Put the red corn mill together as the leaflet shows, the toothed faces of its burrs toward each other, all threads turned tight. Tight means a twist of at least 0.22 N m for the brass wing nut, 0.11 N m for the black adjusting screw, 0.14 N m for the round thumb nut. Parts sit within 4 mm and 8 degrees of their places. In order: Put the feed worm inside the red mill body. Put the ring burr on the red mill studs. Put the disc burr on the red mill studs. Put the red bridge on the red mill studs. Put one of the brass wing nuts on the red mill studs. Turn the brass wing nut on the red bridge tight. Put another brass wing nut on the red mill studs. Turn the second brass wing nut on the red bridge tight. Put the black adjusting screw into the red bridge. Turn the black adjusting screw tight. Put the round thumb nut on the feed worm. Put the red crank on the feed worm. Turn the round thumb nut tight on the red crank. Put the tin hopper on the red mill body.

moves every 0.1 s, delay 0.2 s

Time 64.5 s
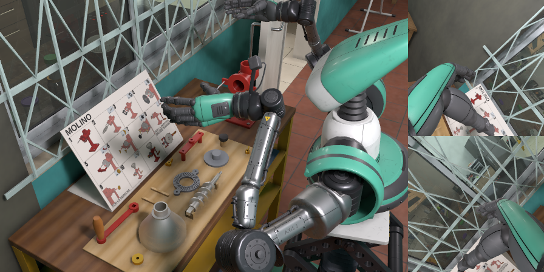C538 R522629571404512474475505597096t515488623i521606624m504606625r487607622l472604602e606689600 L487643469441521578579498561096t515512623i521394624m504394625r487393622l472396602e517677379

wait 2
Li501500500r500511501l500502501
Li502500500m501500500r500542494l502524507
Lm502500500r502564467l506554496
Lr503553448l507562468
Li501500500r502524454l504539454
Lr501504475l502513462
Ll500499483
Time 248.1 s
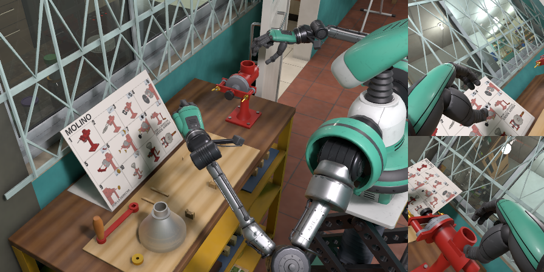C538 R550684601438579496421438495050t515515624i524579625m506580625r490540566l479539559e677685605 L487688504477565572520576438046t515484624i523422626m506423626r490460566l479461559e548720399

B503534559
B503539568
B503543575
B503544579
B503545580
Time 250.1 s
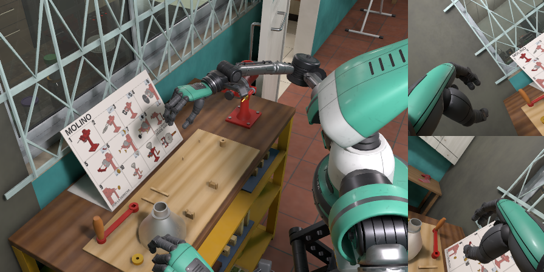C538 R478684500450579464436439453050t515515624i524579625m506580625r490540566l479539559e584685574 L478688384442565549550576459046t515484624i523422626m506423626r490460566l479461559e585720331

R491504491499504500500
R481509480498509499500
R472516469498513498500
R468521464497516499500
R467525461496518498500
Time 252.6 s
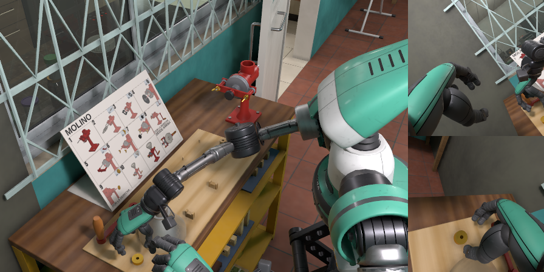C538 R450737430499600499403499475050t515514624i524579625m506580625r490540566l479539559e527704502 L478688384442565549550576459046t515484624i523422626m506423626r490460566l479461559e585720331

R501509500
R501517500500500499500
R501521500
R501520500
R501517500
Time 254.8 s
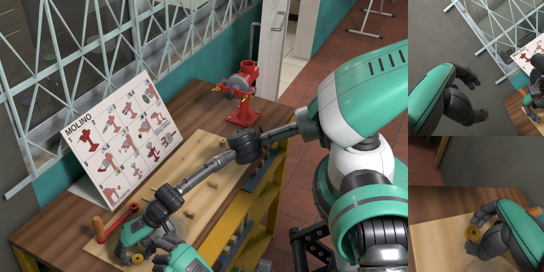C538 R450750430500600499403500475032t515523624i524570625m506569625r490540566l479539559e529709501 L478688384442565549550576459046t515484624i523422626m506423626r490460566l479461559e585720331

Rt500504500i500495500m500496500
Rt500499500i500495500m500496500
Ri500501500m500499500
Rt500508498i499496499m500498499r500500499
Rt501517496i499494498m500496498r500500497l500500498
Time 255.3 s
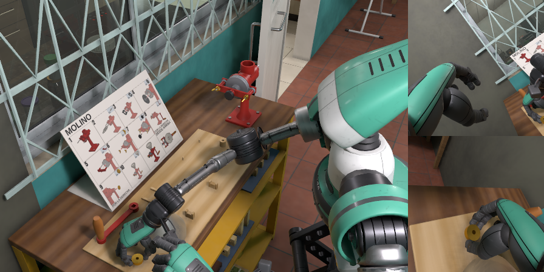C538 R450750430500600499403500476028t515523624i524566626m506565625r490540566l479539559e529709501 L478688384442565549550576459046t515484624i523422626m506423626r490460566l479461559e585720331

Rt502522494i499490497m500493497l501500497
Rt502519495m500492497r500500497
Ri498489497m500491497r500500497l501501497
Rt502518495r500500497
Rr500500497l500500498
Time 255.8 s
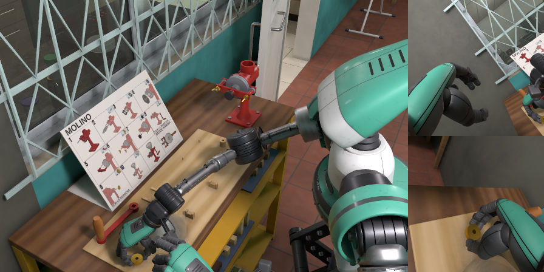C538 R450750430500600499403500476024t515527624i524566625m506565625r490540563l479539556e529709501 L478688384442565549550576459046t515484624i523422626m506423626r490460566l479461559e585720331

Rr500500497l500500498
R500497501
R500493501r500501497l500501498e498494502
R500486500
R500481500500499500500
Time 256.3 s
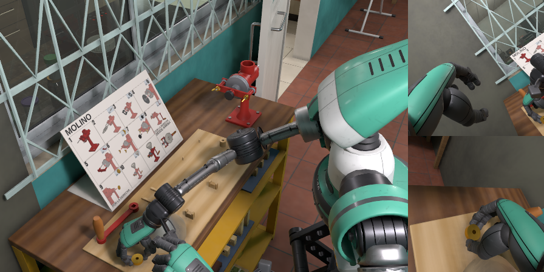C538 R450749430500600499403500476024t515526624i524566625m506565625r490540559l479540553e529709502 L478688384442565549550576459046t515484624i523422626m506423626r490460566l479461559e585720331

R502471503500498499500r499501499l500501499
R503460507500496499500
R505452513498494498500
R507450520497491496500t502519495r500501499
R509451526496490496500
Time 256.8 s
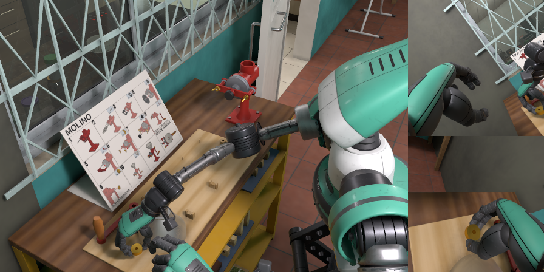C538 R451735432501600499404501472024t515526624i524566625m506565625r490542557l478542551e527703505 L478688384442565549550576459046t515484624i523422626m506423626r490460566l479461559e585720331

R510452529496489497500e499485528
R512455532495490498500
R513456535494491500500
R515460538493492503500
R516462540492493506500
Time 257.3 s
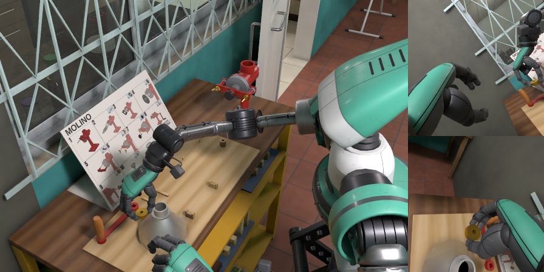C538 R456711445505600492410501456024t515526624i524566625m506565625r490542556l478542551e528698520 L478688384442565549550576459046t515484624i523422626m506423626r490460566l479461559e585720331

R517465543491495509500
R518468544490497512500
R518473543491498515500
R518476542491499516500
R517480541492500517500
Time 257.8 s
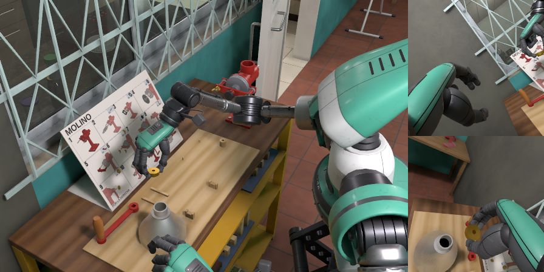C538 R465693466490597478416480449024t515526624i524566625m506565625r490542556l478542551e538702541 L478688384442565549550576459046t515484624i523422626m506423626r490460566l479461559e585720331

R517483540492501517500
R516485538493501518500
R516485537494501517500e547507533
R515486535495501516500
R514487531496501513500
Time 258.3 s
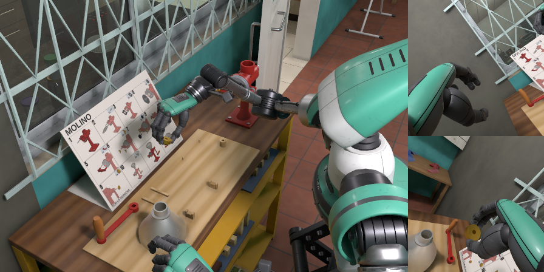C538 R473682487458584466429446455024t515526624i524566625m506565625r490542556l478542551e559708559 L478688384442565549550576459046t515484624i523422626m506423626r490460566l479461559e585720331

R511489525496501510500
R507490518497501508500
R504494510
hold
hold
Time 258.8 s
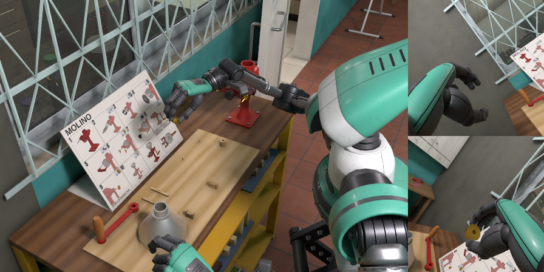C538 R478676499443573463439432459024t515526624i524566625m506565625r490542556l478542551e574708566 L478688384442565549550576459046t515484624i523422626m506423626r490460566l479461559e585720331

hold
L494496500504501498500t500499500i500501500
L486493501509501495500
L478500504513502492500
L474511507516502491500
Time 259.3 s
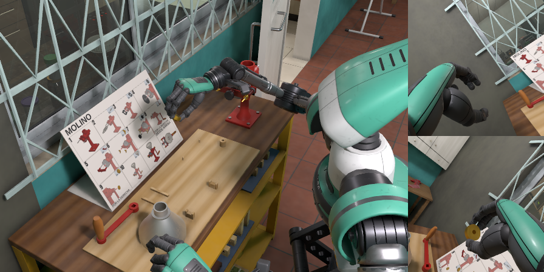C538 R478676499444574463439432459024t515526624i524566625m506565625r490542556l478542551e574708566 L474686385445563554553577464045t515484624i523423626m506423626r490460566l479461559e582719330

L473518508517502491500
L475519509517502490500
L478519511517502490500
L479520512516502490500
L480520513516502489500
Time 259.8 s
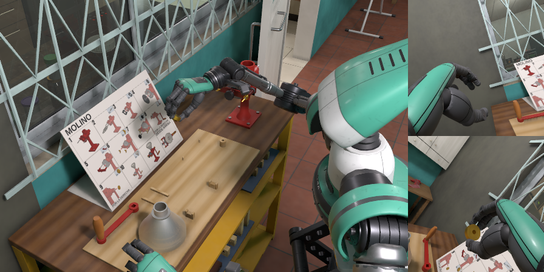C538 R478676499444574463439432459024t515526624i524566625m506565625r490542556l478542551e574708566 L462695391459553574566574484045t515483624i523423626m506423626r490460566l479461559e572721334

L480520513516502489500
L481520515516502488500
Rt503519495i499490497m499491496r500501499 L481520516515502488500
L481519517514501488500
L480520518514500487500e485506513
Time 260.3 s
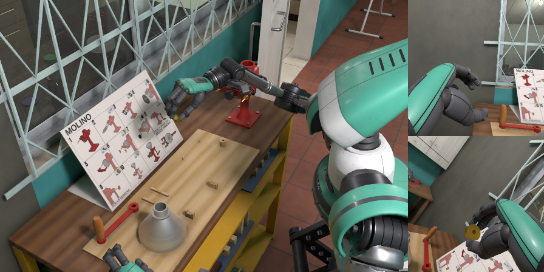C538 R478677499444574463439432459024t516526624i524566625m506564625r490543556l478542551e574708566 L453704399472538588580560499045t515483624i523423626m506423626r490460566l479461559e564728342

L480521519514500486500e486505513
L480523520514499486500e486505514
L480523523513498486500
L480524526512497485500
L479524528512496485500
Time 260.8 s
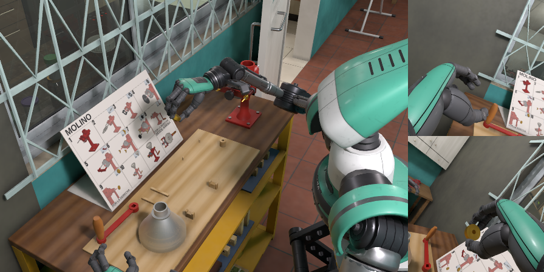C538 R478676499444574463439432459023t516526624i524566625m506564624r490543556l478542551e574708566 L443715410479522595592537512045t515483624i523423626m506423626r490460566l479461559e556731350

L478527530511495485500
L478528534510494485500
L479528537509493486500
L481526536508493488500
L484523533507493490500
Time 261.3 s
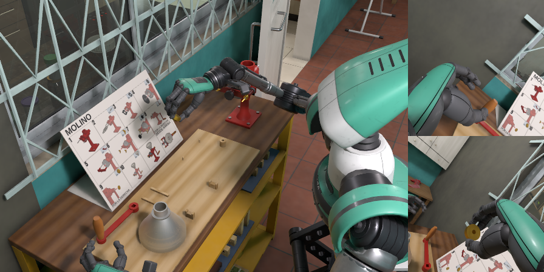C538 R478677499444574463439432459023t516526624i524566625m506564624r490543556l478542551e574708566 L433727425475512596597511523045t515483624i523423626m506423626r490460566l479461559e548731360

L488518526504495494500
L492513519501498497500
L496508510
L499502504
hold
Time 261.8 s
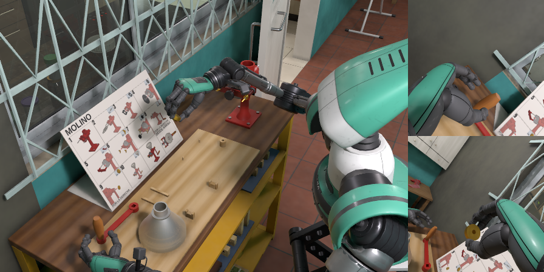C538 R478677499444574463439432459023t516526624i524566625m506564624r490543556l478542551e574708566 L427735438471508595596499530045t515483624i523423626m506423626r490460566l479461559e543731368

Rt501519494m500493497
hold
hold
L497502508
L494504516
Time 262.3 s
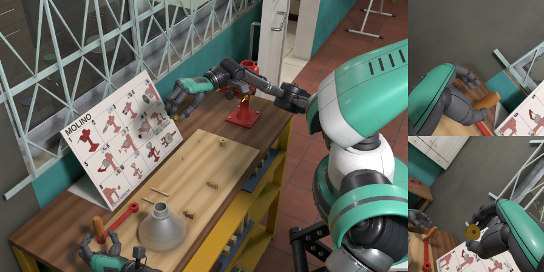C538 R478677499444574463439432459023t515527624i524566625m506564624r490543556l478542551e574708566 L427735438470509595595500530045t515483624i523423626m506423626r490460566l479461559e543731367

L494504520
L494504518
L495504514
L496503511
L498502509
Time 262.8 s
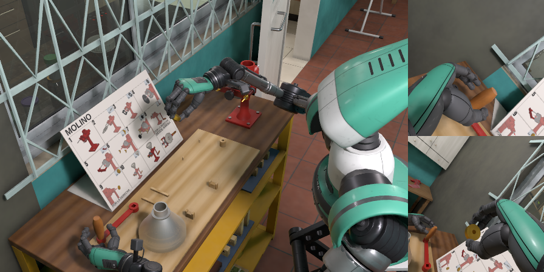C538 R478677499444574463439432459023t515527624i524566625m506564624r490543556l478542551e574708566 L424737446470508595596500530045t515483624i523423626m506423626r490460566l479461559e540732376

L498502508
hold
hold
hold
L500500500
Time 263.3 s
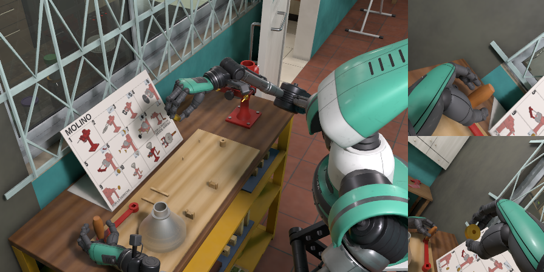C538 R478677499444574463439432459023t515527624i524566625m506564624r490543556l478542551e574708566 L423738449470508595595500530045t515483624i523423626m506423626r490460566l479461559e539732379

hold
Lt500495500i500506500m500506500
hold
Lt500495500i500506500m500506500
Lt500496500i500506500m500506500
Lt500496500i500506500m500506500
Lt500496500i500506500m500506500
